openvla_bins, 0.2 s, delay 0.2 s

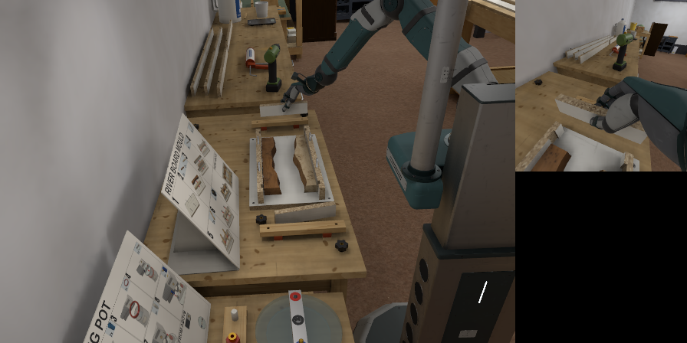R 102 -248 1526, -54 71 45, -3 -55 83, 12, tips 14 33 124, 23 60 125, 5 59 125. Base. Camera 732, -7 -84 -54

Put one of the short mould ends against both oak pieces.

126 147 124 127 124 128 0 128 128 128 128 128 128 128 128 128 128 128 128
